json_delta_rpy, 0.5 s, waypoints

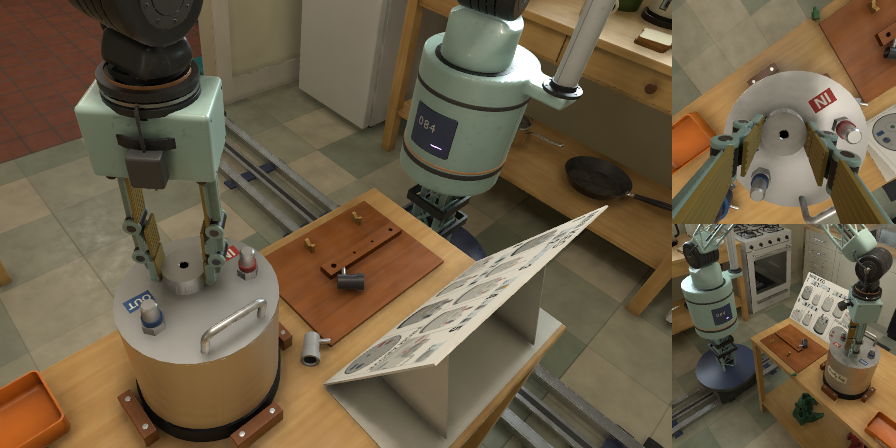R 920 170 237, 0 0 -100, -74 67 0, 55. Camera 1093 581 720, -54 -49 -69, -73 68 9

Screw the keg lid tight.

{"arm": {"position": {"x": -0.5, "y": 0.5, "z": 0.7}, "rotation": {"roll": -0.2, "pitch": 0.3, "yaw": -25.4}, "grip": 0.29}}
